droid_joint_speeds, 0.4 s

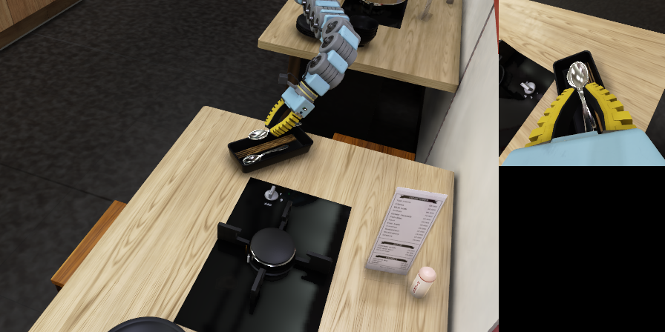R joints -65 29 20 4 -38 -29 -114, 820 245 89, 49 -48 -73, -70 -71 0, 11. Torso joints 28. Base. Camera 1807 521 897, -69 -23 -68, -37 93 5

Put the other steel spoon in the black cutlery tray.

[0.02, -0.03, -0.01, -0.01, 0.05, 0.02, 0.08, 0.90, 0.000, 0.000, 0.000, 0.000]
